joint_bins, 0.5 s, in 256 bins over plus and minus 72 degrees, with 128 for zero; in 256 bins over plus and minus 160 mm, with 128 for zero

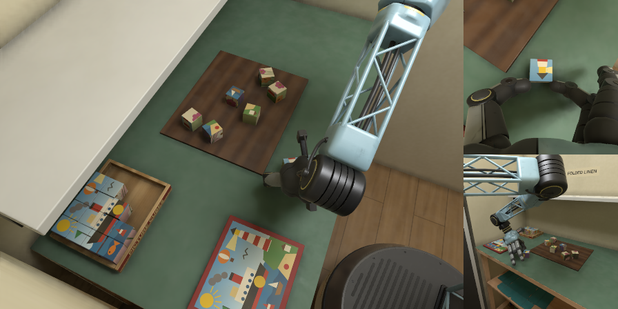R joints 35 86 60 129 -122 93 -120, 568 42 27, 32 -43 -85, -76 -64 4, 32, tips 0 -30 158, 30 110 168, 0 26 160, -30 114 166. Torso joints 616. Camera 482 459 738, 29 -45 -84, -83 -56 1

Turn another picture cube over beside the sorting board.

129 127 131 129 130 129 128 61 128 124 128 128 131 126 128 133 129 128 128 128 128
